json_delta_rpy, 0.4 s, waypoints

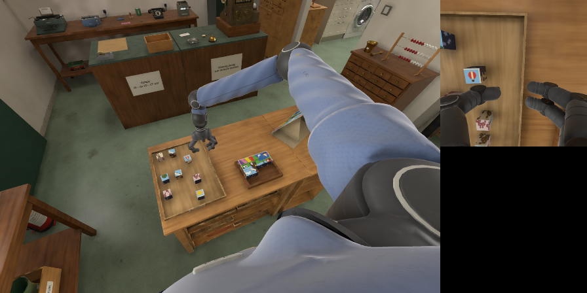R 784 -274 96, 0 0 -100, -14 -99 0, 44, tips 0 -34 159, 15 33 160, -15 33 160. Base. Head -28 50. Camera 127 -43 959, 56 -30 -77, -47 -88 0

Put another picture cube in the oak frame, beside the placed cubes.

{"arm": {"position": {"x": 92.5, "y": 138.3, "z": -10.1}, "rotation": {"roll": -0.1, "pitch": -0.1, "yaw": -0.9}, "thumb": {"thumb_x": 0.0, "thumb_y": 0.2, "thumb_z": -0.1}, "index": {"index_x": 0.0, "index_y": 0.1, "index_z": -0.1}, "middle": {"middle_x": 0.0, "middle_y": 0.1, "middle_z": -0.1}}, "head": {"pan": 0.1, "tilt": 0.0}}
